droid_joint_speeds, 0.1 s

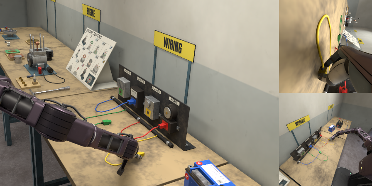R joints 83 65 -117 77 -4 36 12, 553 -307 791, 76 11 -64, -15 99 0, 4, tips 12 27 104, 13 50 105, 6 37 59, -8 34 53, -17 33 48. Torso joints 576. Base. Camera 4 -1223 1468, 47 80 -37, 87 -49 6

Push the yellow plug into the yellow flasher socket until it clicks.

[0.36, 0.18, -0.16, 0.30, -0.25, -0.05, 0.31, 1.00, 0.000, 0.000, 0.000, 0.000, 0.000, 0.000, 0.000, 0.001, -0.015, 0.000, 0.000, 0.000, -0.004, 0.000, -0.010, 0.000, 0.000, 0.000, 0.00]
